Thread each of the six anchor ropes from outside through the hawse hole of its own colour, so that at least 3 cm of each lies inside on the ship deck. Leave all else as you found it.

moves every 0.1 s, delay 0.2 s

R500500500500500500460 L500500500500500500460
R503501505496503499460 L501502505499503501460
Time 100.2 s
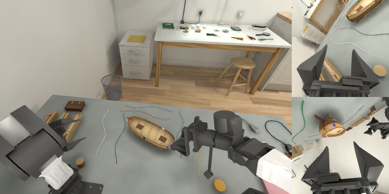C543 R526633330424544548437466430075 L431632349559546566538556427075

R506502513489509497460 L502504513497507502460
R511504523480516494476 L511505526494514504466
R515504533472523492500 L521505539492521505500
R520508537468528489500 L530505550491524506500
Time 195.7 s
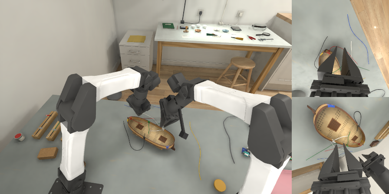C543 R512640353455588513412458478018 L474642390485598511570503572020

R471515486486546476500 L491546530488476487500
R480514488490540479500 L494538518489482490500
R489512492493532483500 L497529509491487492500
R499510496495523487500 L499518501
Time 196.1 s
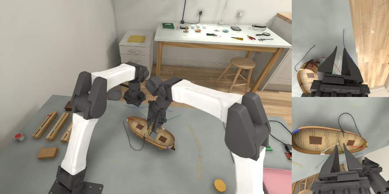C543 R497642349477597511406475522018 L469656404496600499547503588020

R504508499 L500511497494495497500
hold
hold
R505513508499508496500
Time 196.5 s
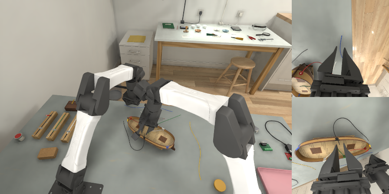C543 R496644347485598511409482537018 L469658406501600497543503590020

R506520512499510497500 L499508496
R501525508498508499500
R497528502497505501500
R495529498496503501500
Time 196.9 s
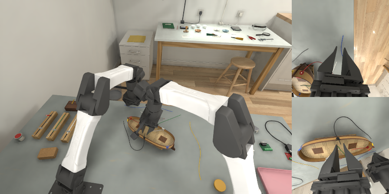C543 R497644348487599511411484542018 L469659405501600495543504590020

R495525497
R499516500497500500500
R504508501497499500500
R505505502
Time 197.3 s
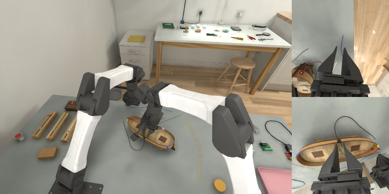C543 R497649347488599509412485544018 L469659405501600495543504590020

R505505501497498500497
hold
R502505499497498500497
hold
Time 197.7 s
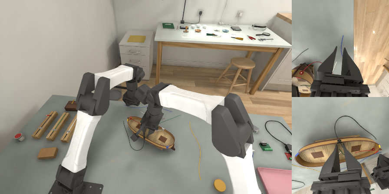C543 R498649348488599509412485544015 L469659405501600495543504590020

R501505498497499500497
hold
R501505498497499500497
hold
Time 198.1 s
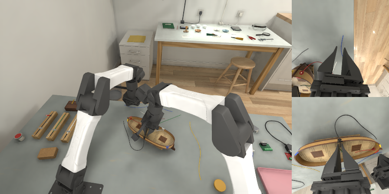C543 R498649348488599509411485544008 L469659405501600495543504590020

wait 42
R501505499
R500504502
R500503507
R501502513498499500500
R501502520
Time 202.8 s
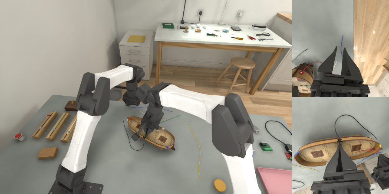C543 R498649349488599509411485543001 L469659405501600495543504590020

R502504523
R503506524497498499500
R503509523
R504511518
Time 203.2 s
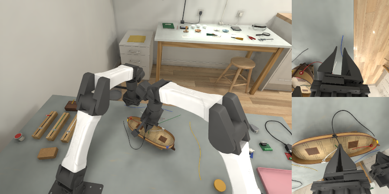C543 R497648356487598511412483544001 L469659405501600495543504590020

R505511513496497499500
R505509507496497499513
hold
hold
